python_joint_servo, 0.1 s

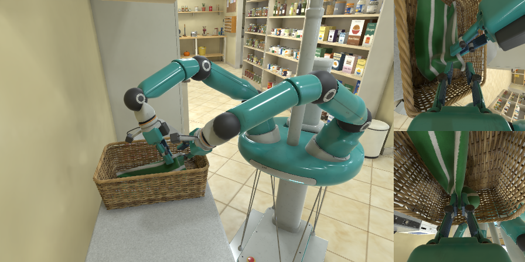R joints 12 45 59 -3 87 49, 548 -296 989, -20 32 -93, -86 -52 1, 7. L joints -30 62 60 36 54 -27, 534 -245 1022, -11 -76 -65, -56 -49 67, 28. Torso joints 557. Camera 1051 191 1426, -73 -53 -43, -58 82 -3
right.servo_j([0.217, 0.778, 1.030, -0.061, 1.525, 0.855])
right.gripper.move(0.007)
left.servo_j([-0.518, 1.090, 1.047, 0.634, 0.940, -0.480])
left.gripper.move(0.028)
torso.move(0.557)

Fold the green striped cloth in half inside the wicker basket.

right.servo_j([0.221, 0.752, 1.088, -0.063, 1.479, 0.839])
left.servo_j([-0.491, 1.029, 1.080, 0.621, 0.978, -0.481])
